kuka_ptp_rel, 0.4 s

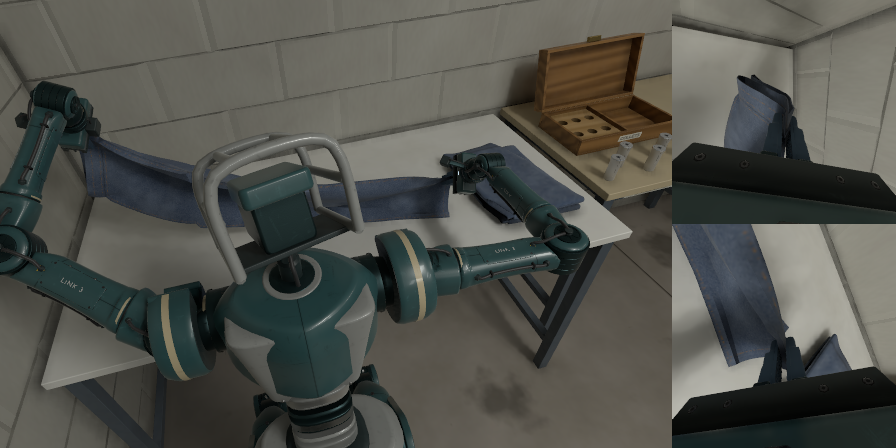R joints 89 99 -88 101 -80 45 -80, 471 -515 906, 71 15 -69, 70 -27 66, 8. L joints 138 54 -104 77 88 -89 99, 552 407 1190, 62 17 -76, 78 -24 58, 7. Torso joints 267. Base. Camera -443 0 1673, 73 -13 -67, -24 -97 -7

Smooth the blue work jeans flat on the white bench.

R: PTP_REL {A1 -0.05, A2 0.08, A3 -0.13, A4 -0.08, A5 0.38, A6 -0.62, A7 0.30}
R: GRIP(6.0)
L: PTP_REL {A1 -0.43, A2 -2.99, A3 0.70, A4 -4.19, A5 0.29, A6 -0.18, A7 -2.02}
L: GRIP(5.6)
